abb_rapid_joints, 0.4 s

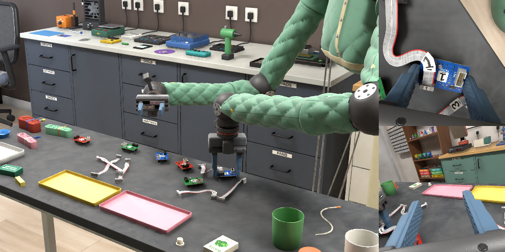R joints 21 17 -25 88 -73 56 -78, 791 12 959, 18 98 0, 98 -18 0, 56. L joints 48 52 -82 116 54 -80 -32, 583 226 821, 1 2 -100, -99 13 -1, 59. Torso joints 836. Camera 942 1724 1521, -15 -93 -34, -99 16 0
T_ROB_R: MoveAbsJ [20.7,16.8,-25.3,88.5,-73.3,56.2,-77.9], vmax, fine, tool0;
T_ROB_R: g_MoveTo 56.2;
T_ROB_L: MoveAbsJ [48.2,52.5,-81.6,116.3,54.3,-79.6,-32.0], vmax, fine, tool0;
T_ROB_L: g_MoveTo 58.8;
Set_torso [835.6];

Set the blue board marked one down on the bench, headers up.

T_ROB_L: MoveAbsJ [48.2,52.4,-81.6,116.2,54.5,-79.7,-32.0], vmax, fine, tool0;
T_ROB_L: g_MoveTo 71.8;
